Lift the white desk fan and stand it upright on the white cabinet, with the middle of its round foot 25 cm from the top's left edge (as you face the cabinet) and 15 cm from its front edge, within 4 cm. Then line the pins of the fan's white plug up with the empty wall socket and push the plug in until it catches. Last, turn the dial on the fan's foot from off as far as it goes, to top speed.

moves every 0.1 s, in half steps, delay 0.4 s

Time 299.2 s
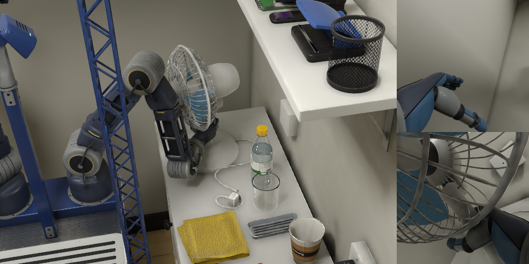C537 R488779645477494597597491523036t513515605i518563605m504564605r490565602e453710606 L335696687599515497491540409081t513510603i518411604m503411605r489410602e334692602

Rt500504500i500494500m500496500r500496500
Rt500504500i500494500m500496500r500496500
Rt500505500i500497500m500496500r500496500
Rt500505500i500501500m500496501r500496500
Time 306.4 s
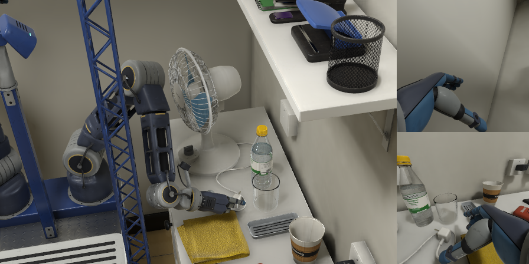C537 R506791562536563568589498454060t513490603i513589604m505536565r492534557e452710598 L335696687599515497491540409081t513510603i518411604m503411605r489410602e334692602

R505502510493514506500t500508502i500493502m500500499r500500498
R504504512493514506500t500504500i500496500m499500500r500500499
R504504512493514506500t500504500i500496500m500500501
R504502512493514506500m500500501r500500501
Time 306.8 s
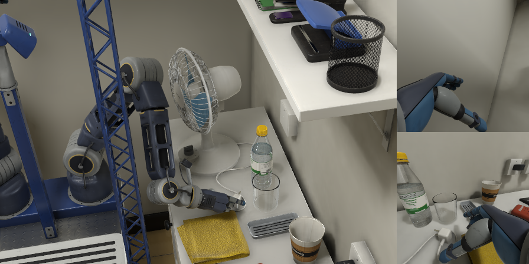C537 R506792563539565565586499449057t512492604i512586605m505536562r492534556e450709601 L335696687599515497491540409081t513510603i518411604m503411605r489410602e334692602

R505502510493514506500t500502499i500497499
R507504511493516506500t500503500i500496500
R506504513493516506500t500504500i500495500
R504504512493514508500t500505500i500495500
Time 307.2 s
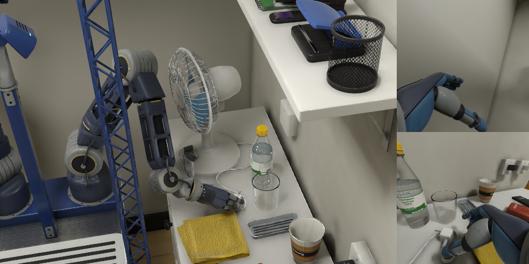C537 R507793566543571556580500439047t513499605i513579606m505536563r492534555e445705609 L335696687599515497491540409081t513510603i518411604m503411605r489410602e334692602

R504504512495514507500i500495500
R507504511495514507500t500503500i500495500
R507508511493512506500t500504500i500495500
R505514508497508503500
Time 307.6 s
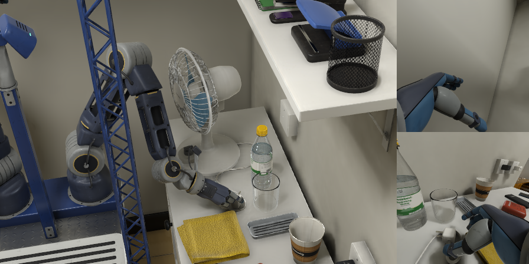C537 R509794568545575549573500432042t513501605i513576605m505536563r492534556e442703613 L335696687599515497491540409081t513510603i518411604m503411605r489410602e334692602

R504518506499504502500t500503500
R503520503t500503500i500499500
R505520504t500504500i500499500e529516515
R506520502t500502500i500497500m500500499e529518513
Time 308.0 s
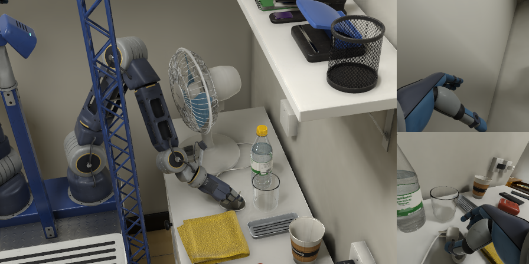C537 R510795571546579541566501425035t513506605i513570605m505536563r492534556e439702617 L335696687599515497491540409081t513510603i518411604m503411605r489410602e334692602

R504516501t500506499i500492499m500500497r500500498
Rt500502500i500498500m500500499r500500499
Rt500501500i500502500m500500501r499500500
Rr500500501
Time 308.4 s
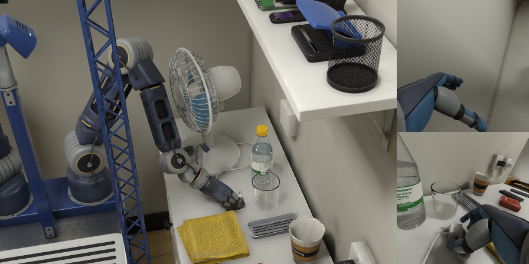C537 R511800572545580540565501424029t513510605i513567605m505536563r492534556e445706621 L335696687599515497491540409081t513510603i518411604m503411605r489410602e334692602

Rt500504500i500496500m500500501
Rt500505500i500495500
Rt500505500
Rt500505500i500495500
